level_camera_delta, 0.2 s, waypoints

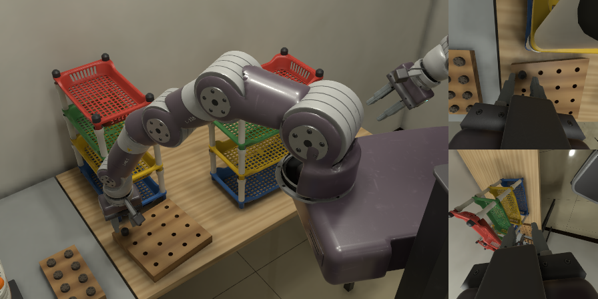R 356 691 972, -55 81 23, 47 53 -71, 35. L -279 967 863, -8 98 16, 89 0 46, 34. Base. Camera 1037, -1 64 77, 100 2 0

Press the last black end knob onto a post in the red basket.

R500500500500500500500 L498518502 B500500500
